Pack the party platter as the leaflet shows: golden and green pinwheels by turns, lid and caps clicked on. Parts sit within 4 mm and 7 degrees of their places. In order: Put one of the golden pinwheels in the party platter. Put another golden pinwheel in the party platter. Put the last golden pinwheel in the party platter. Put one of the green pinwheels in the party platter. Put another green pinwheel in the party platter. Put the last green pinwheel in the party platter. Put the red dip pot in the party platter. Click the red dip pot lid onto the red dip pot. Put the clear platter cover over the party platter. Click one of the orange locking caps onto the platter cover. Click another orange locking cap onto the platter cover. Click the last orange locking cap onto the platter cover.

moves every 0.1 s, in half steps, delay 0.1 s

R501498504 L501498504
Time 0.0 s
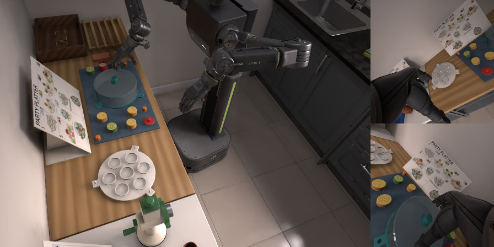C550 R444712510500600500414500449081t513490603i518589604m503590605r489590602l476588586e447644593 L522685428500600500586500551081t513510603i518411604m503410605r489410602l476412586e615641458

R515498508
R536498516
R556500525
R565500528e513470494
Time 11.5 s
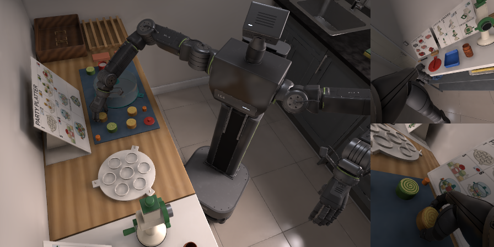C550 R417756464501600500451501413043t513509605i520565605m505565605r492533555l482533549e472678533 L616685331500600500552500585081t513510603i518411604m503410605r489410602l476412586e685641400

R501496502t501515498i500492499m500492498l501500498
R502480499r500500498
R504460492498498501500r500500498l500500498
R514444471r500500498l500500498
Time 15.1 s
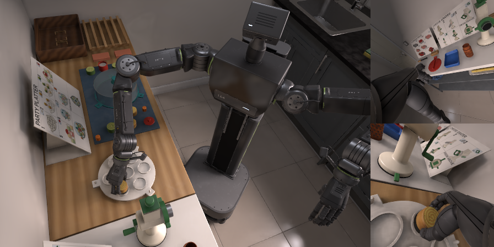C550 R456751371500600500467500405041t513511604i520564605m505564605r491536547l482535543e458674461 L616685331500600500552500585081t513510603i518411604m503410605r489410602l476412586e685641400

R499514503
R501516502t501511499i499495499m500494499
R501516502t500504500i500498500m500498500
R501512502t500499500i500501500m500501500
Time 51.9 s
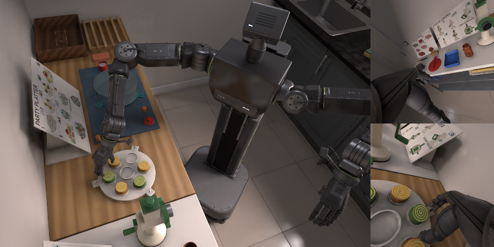C550 R439744390500600500450500413057t512505605i520574605m506574606r492534554l482533549e454671480 L616685331500600500552500585081t513510603i518411604m503410605r489410602l476412586e685641401

R468478633499508498500l500500501
R468480635501508497500
R470480635502508499500
R472478634502508499500
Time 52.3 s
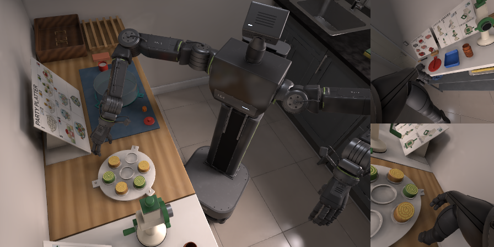C550 R433740412500600499446499416060t512503605i520576605m506576606r492534555l482533550e456671502 L616685331500600500552500585081t513510603i518411604m503410605r489410602l476412586e685641400

R473480636
R473480636500506500500
R475480635500508500500e567528601
R477480637502508499500e573534595
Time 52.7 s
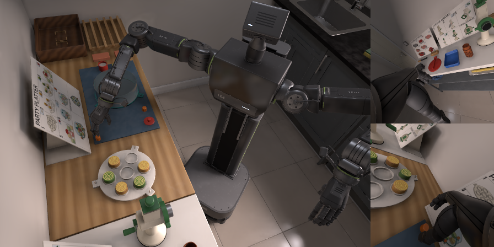C550 R428736435500600499443500418060t512503605i520576605m506576606r492534555l482533550e464674523 L616685331500600500552500585081t513510603i518411604m503410605r489410602l476412586e685641400

R479480636502508499500
R481480636502508499500
R484480637500508500500
R484480639500508500500e577520560
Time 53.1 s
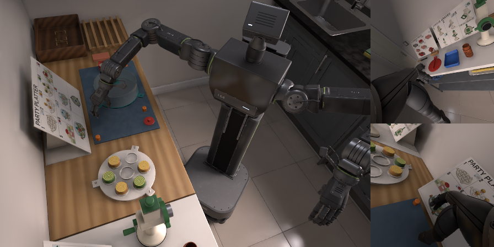C550 R423733458500600500439500421060t512503605i520576605m506576606r492534555l482533550e477680539 L616685331500600500552500585081t513510603i518411604m503410605r489410602l476412586e685641400

R486480638502508499500e572520549
R488480638502508499500e570516543
R490480637502508499500e566514536
R491484639500508500500e562512531
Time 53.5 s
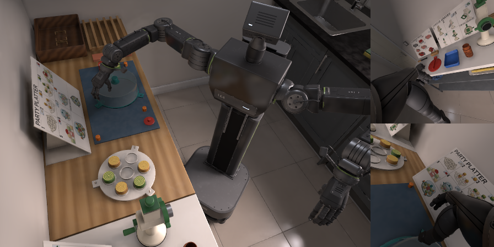C550 R421729481500600500435500424060t512503605i520576605m506576606r492534555l482533550e490683549 L616685331500600500552500585081t513510603i518411604m503410605r489410602l476412586e685641400

R492490638500508500500e556514525
R495496640500508500500e550514520
R497502639502508499500
R499510639502506499500
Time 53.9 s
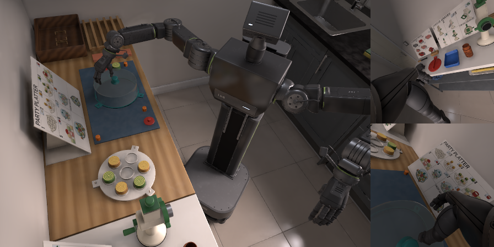C550 R419727505500600499432499427060t512503605i520576605m506576606r492534555l482533550e500686554 L616685331500600500552500585081t513510603i518411604m503410605r489410602l476412586e685641400

R500516636502508499500
R500520636502508499500
R502524635502508499500
R503528633502508499500
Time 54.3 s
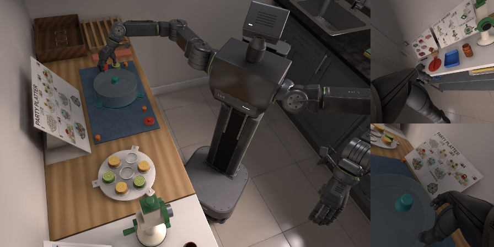C550 R418730528500600499429500430060t512503605i520576605m506576606r492534555l482533550e506687555 L616685331500600500552500585081t513510603i518411604m503410605r489410602l476412586e685641400

R504534629503508501500
R504546614503506501500
R502556596503506501500
R502554573
